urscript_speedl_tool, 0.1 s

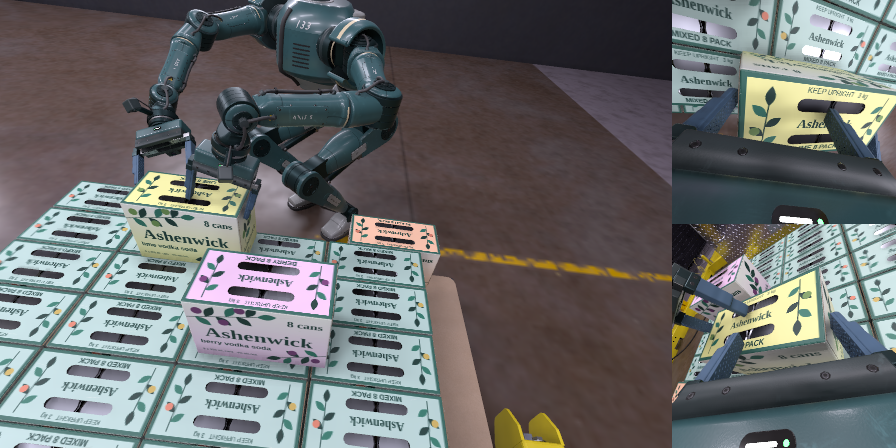R -335 453 643, 24 42 -88, -94 32 -10, 110. L -200 460 568, -27 96 -1, -96 -27 10, 110. Camera 1072, 6 66 75, 100 -9 0

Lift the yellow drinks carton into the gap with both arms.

speedl(in_tool([0.076, -0.026, -0.032, 0.00, 0.00, 0.00]), a=5) # right
rq_move(0) # right
speedl(in_tool([0.001, 0.026, -0.090, 0.00, 0.00, 0.00]), a=5) # left
rq_move(0) # left
